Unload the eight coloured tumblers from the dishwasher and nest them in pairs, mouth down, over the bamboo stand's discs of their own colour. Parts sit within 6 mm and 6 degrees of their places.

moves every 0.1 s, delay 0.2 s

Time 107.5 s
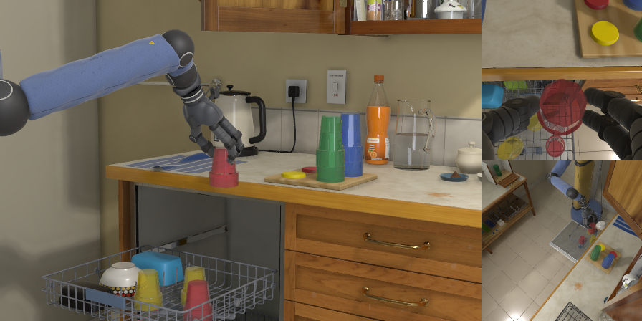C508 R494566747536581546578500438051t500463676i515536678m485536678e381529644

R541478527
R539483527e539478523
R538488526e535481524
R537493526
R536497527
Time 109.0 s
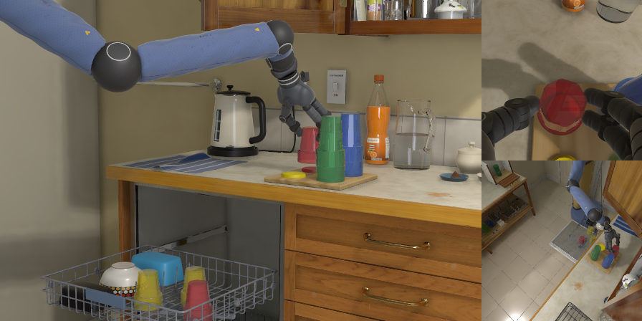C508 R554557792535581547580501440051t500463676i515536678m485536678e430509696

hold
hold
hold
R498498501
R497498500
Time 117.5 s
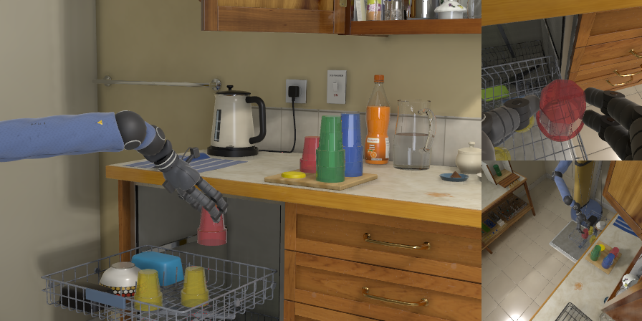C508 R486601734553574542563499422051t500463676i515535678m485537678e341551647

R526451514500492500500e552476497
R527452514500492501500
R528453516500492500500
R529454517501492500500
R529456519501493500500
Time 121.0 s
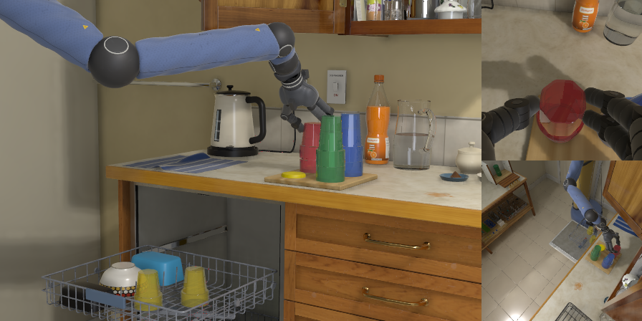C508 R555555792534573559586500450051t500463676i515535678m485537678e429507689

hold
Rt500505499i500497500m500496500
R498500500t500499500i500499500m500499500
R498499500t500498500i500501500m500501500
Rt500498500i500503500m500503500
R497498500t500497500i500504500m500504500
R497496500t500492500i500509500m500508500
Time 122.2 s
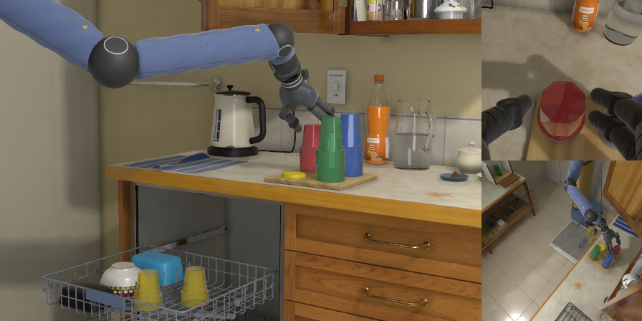C508 R555555792534573559586500449069t500453676i515544678m485545678e429507689

R458485475498499501500
R452498476498498502500e478514472
R452508480498499502500e475521478
R452518483498500502500
R453522484497501502500
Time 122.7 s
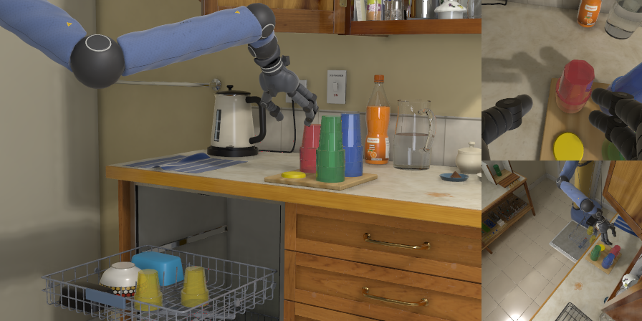C508 R538546780534575557586499450071t500452676i515546678m485546678e422508672

R453525485497501503500
R453528487498502503500
R454530488498503502500
R455531489498504502500
R456532490498504502500
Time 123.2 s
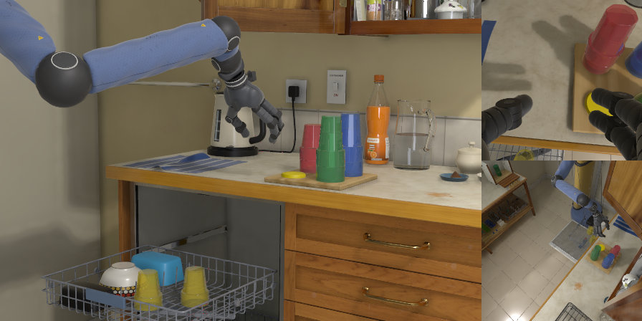C508 R514558771533578553585500447071t500452676i515546678m485546678e406517657

R456533491497504502500
R457533491498505502500
R457533491498505501500
R457535491498506501500
R457535491498506502500
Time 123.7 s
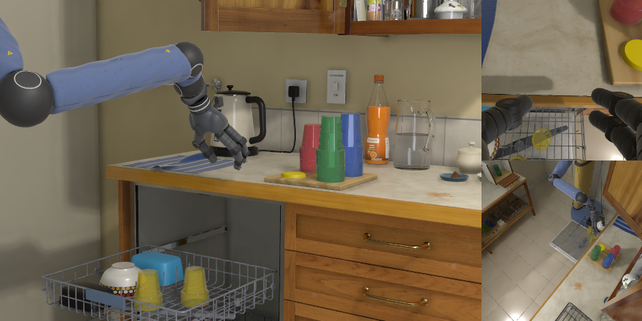C508 R494574766534581547581500441071t500452676i515546678m485546678e388527648

R458535492498506502500
R459535492499506501500
R460536492499505501500
R460537492498505501500
R461537492498506501500
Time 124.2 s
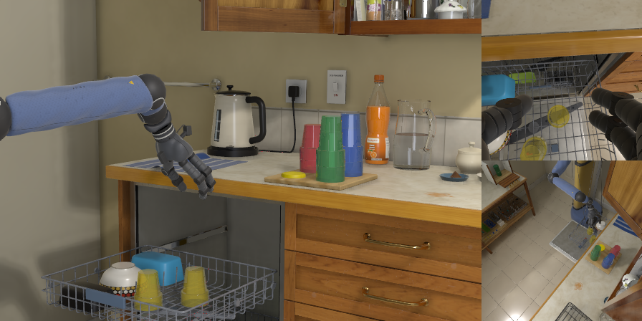C508 R470596760537584540573500432071t500452676i515546678m485546678e366537642

R461539492499506501500
R462540493499506501500e457511497
R464541493499505501500
R469543494499504501500
R474545495499503501500
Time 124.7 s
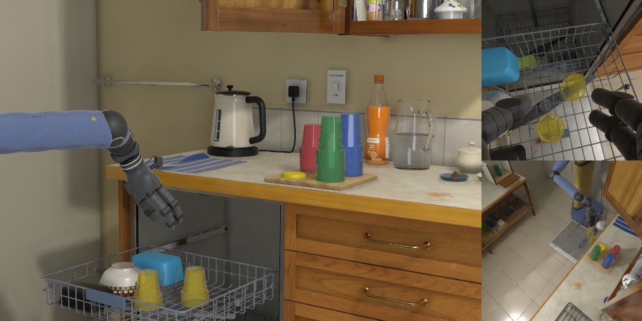C508 R449617756539586534566500425071t500452676i515546678m485546678e342545641

R484539497e481506504
R492530498e491503503
R497517499e497502502
hold
hold
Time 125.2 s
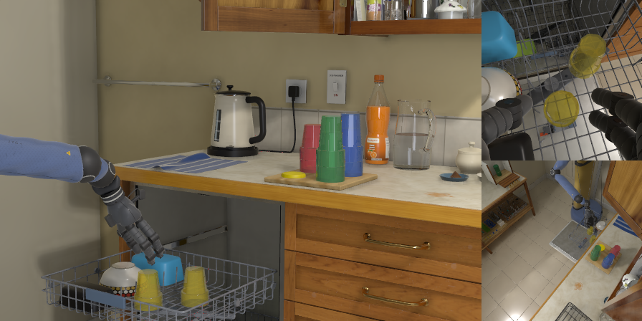C508 R439638754539587531563500422071t500452676i515546678m485546678e329549642

hold
hold
hold
R500498500
hold
hold
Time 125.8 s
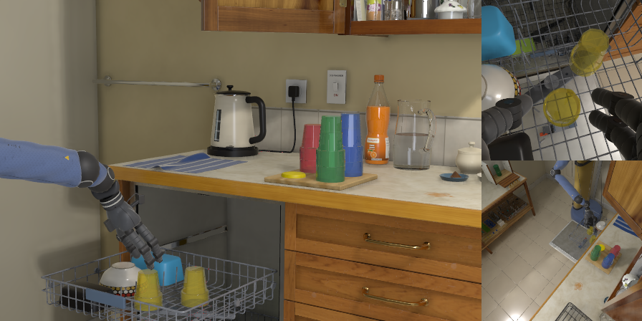C508 R438640754539587531562500422071t500452676i515546678m485546678e329550642

hold
R500508501
R501518502t500501500
R501524501t500504500i500497500m500497500
R500524501t500503500
R499522500t500511500i500489500m500489500e501504505
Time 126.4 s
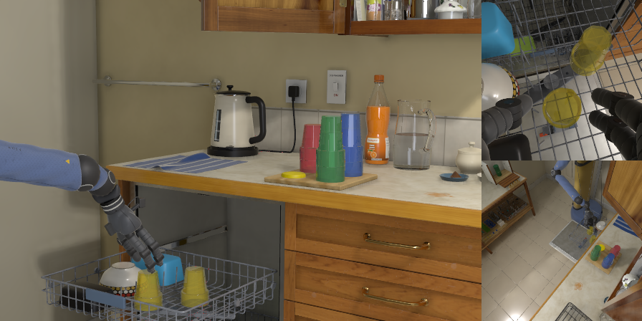C508 R439643754539587531563500422071t500452676i515546678m485546678e329551644

R499517499t500512500i500488500m500488500e502502504
R499509500t500511500i500489500m500489500e501501502
Rt500501500i500499500m500499500
Rt500504499i500498499m500498499
Rt500508497i500495498m500495498
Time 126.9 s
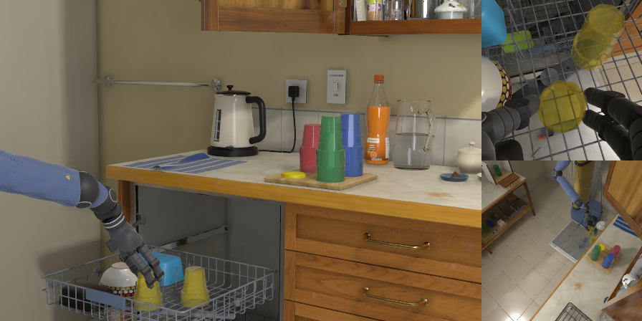C508 R439654754539587531563500422051t500463677i515536678m485536678e329553647

Rt500508498m500495499
Rt500510498i500492499m500492499
R499497500
R499487500
R499473500
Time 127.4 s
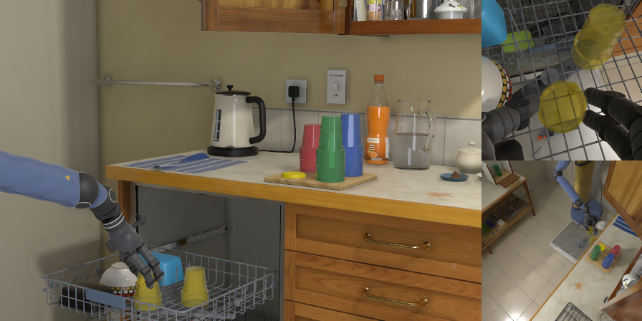C508 R439654754539587531563500422050t500463676i515536678m485536677e329553647

R499459500500499500500e505490487
R501450500500497500500e510487484
R507446499500496500500e518485484
R513447497500496500500e524485486
R520448496501495500500e531483487
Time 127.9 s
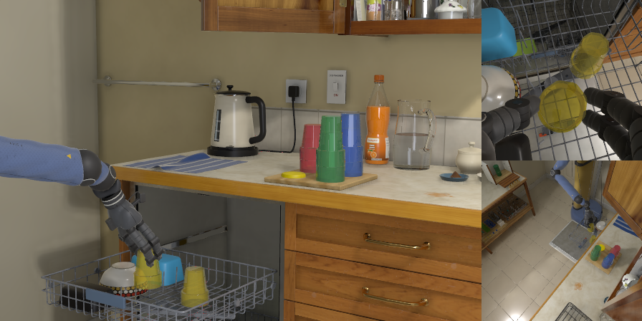C508 R440636754538587532564500424050t500463676i515536678m485536678e330549642

R524450495501494500500e537481488
R527452495500494500500e542479489
R528453496500494500500e544478491
R530453496500495500500e545476493
R531454496500495501500
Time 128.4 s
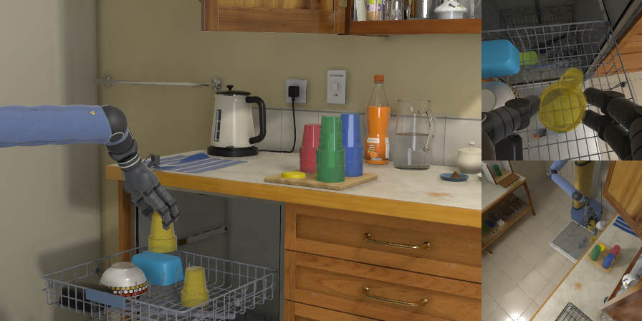C508 R451611751536586536571500430050t500463676i515536678m485536678e345540635

R532456497500495501500
R534456498500495500500
R535457499500495500500
R536457500500496500500
R536460501500497500500
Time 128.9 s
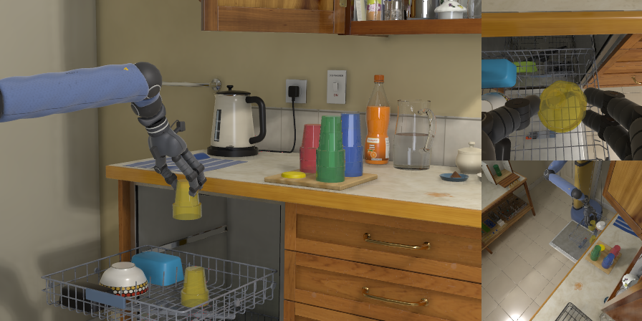C508 R467590750533586539577500436050t500463676i515536678m485536678e368528633

R537461502499497500500
R539462504499497500500
R540464506
R542468508
R543470509
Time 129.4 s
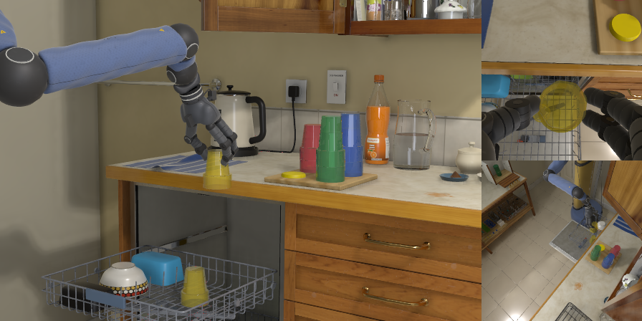C508 R490568751530586541581500441050t500463676i515536678m485536678e390514637

R541476511500501500500e535473516
R538481511e532474516
R537486512500502499500e528484521
R536492513500503499500
R536496515500504499500
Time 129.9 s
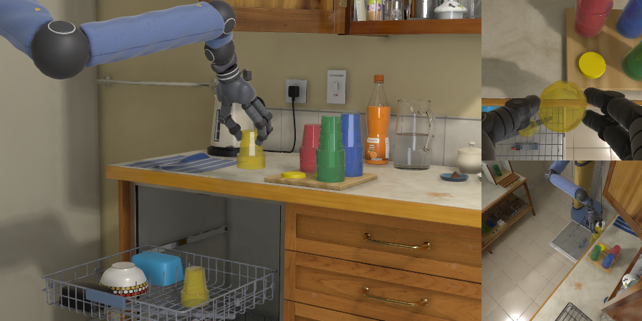C508 R512556757529587540581500441050t500463676i515536678m485536678e409500646

R536499516500504499500
R536503517500504499500
R533504516500503499500
R527504514500502499500
R517502510
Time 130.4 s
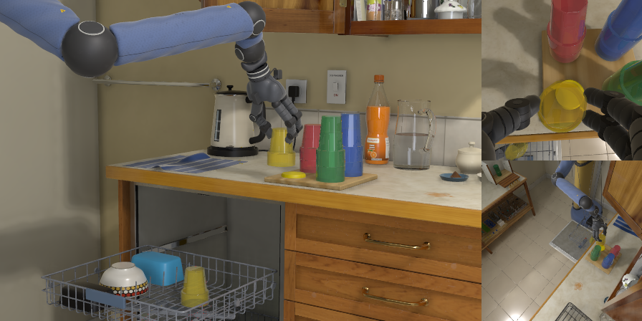C508 R533556765532587539577500436050t500463676i515536678m485536678e421500662

hold
hold
R497498500
hold
hold
